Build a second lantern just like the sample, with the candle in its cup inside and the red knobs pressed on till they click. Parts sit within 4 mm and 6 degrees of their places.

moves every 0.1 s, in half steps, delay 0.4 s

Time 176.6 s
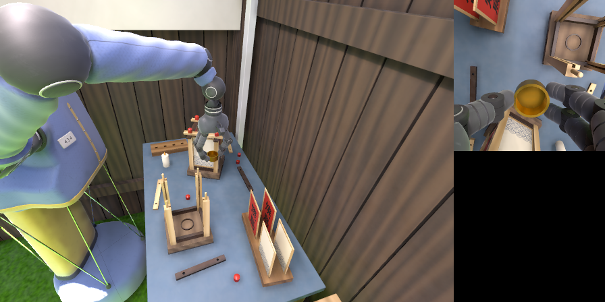C537 R490635423500600500407500464037t500471676i515530678m485530678e433524335

R442542423499504503500e468534420
R451568437498504501500e485544433
R462584453498504501500e501550448
R476598473e519556467
R488604486e532556483
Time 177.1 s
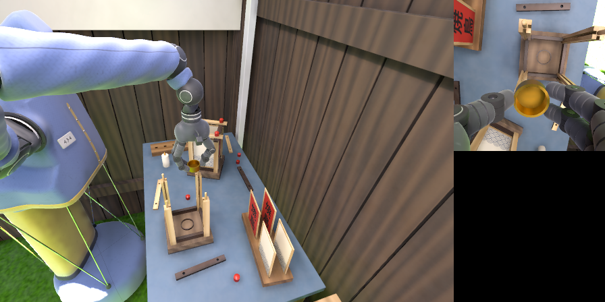C537 R474633400500600500405500468037t500471676i515530678m485530678e417523312

R493606497e539556493
R496606501e542558498
R497606502e543562499
R498604501e542562500
R498598501e537560501
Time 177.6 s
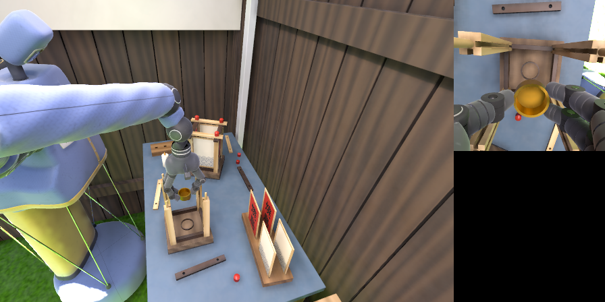C537 R468658390499600500405499470037t500471676i515530678m485530678e418536300

R497586499e532562497
R497562499e524562488
R498536501e516560484
R497516502e507540485
Re502520492
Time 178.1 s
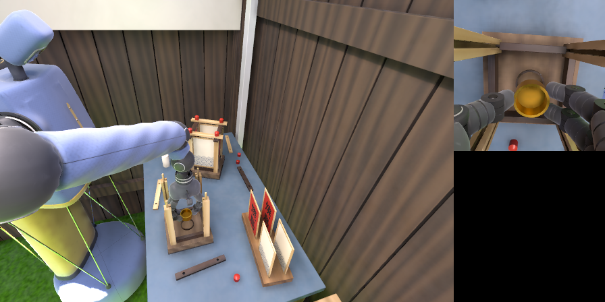C537 R467687390499600499405499470037t500471676i515530678m485530678e430551301

hold
hold
hold
R501502502
R501504504
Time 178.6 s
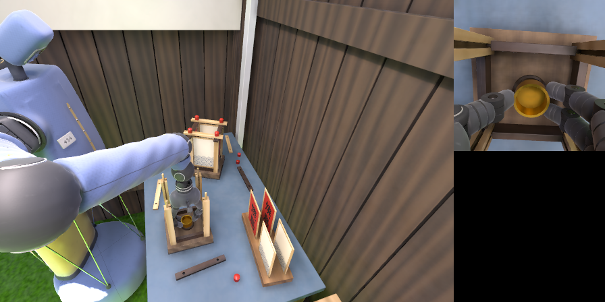C537 R467695390500600500405500470037t500471676i515530678m485530678e434562299

R501504504
R499502503
R497502502
R497504502
R498506501
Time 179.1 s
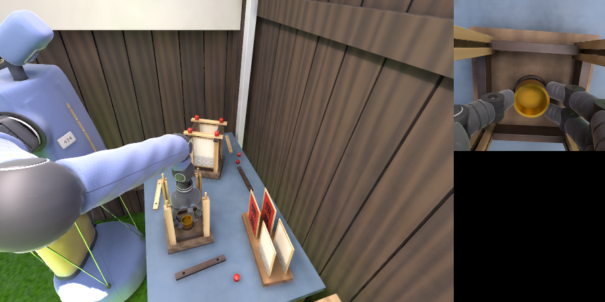C537 R468696391500600500405500470037t500471676i515530678m485530678e435562300

R498506501
hold
hold
R499498503
hold
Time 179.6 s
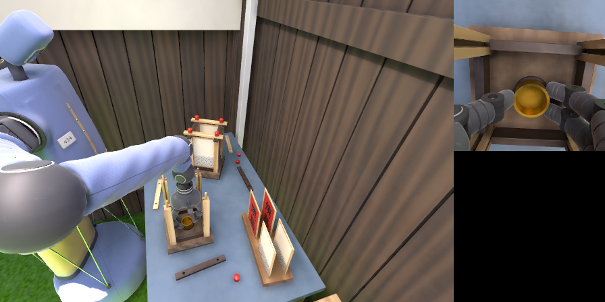C537 R468698391500600500405500470037t500471676i515530678m485530678e436564300

Rt500507499i500494499m500493499
Rt500502500i500498500m500498500
Rt500499500i500501500m500501500
Rt500498500i500502500m500502500
Rt500497500i500503500m500503500
Rt500496500i500504500m500504500
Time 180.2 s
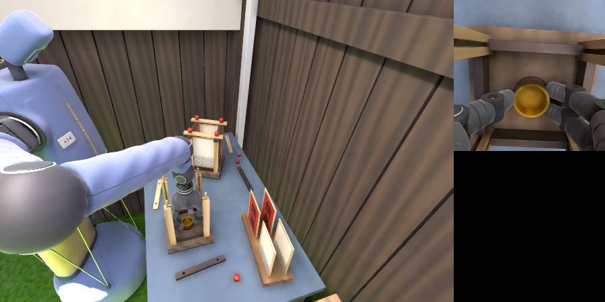C537 R468698391499600500405499470038t500470677i515530678m485530678e436564300

Rt500494500i500506500m500505500
Ri500503500
hold
hold
Rt500499500
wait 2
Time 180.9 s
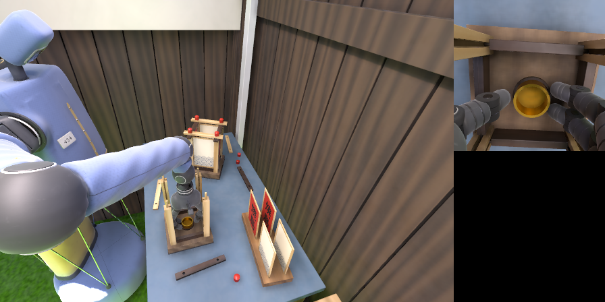C537 R468698391500600500405500470051t500463677i515537678m485536679e436564300

R497476502
R497452502
R498424501e474458494
R498404501e467446494
R498390504e463446492
R497388502e463450492
R498388501e462448495
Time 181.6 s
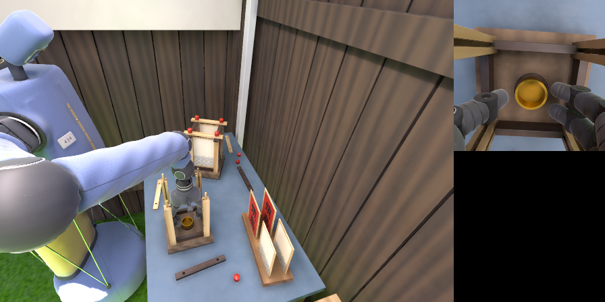C537 R468692391500600500405500470052t500462677i515537678m485537679e434561299

R499390503e463448499
R497390507e463448503
R495388511498498501500e467450508
R488394525498496501500e475450517
R481402543498494501500e480444531
